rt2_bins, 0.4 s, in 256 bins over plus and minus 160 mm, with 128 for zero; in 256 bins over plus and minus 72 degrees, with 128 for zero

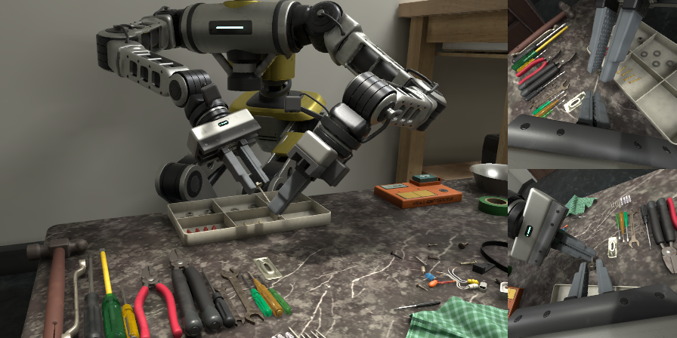R 497 256 525, 23 72 -66, 84 -49 -23, 15. L 507 301 497, 29 -55 -79, -94 0 -34, 2. Camera 1112 553 739, -87 -42 -27, -44 90 0

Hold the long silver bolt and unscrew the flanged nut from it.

0 128 128 128 133 169 92 185 128 128 128 128 128 128 255
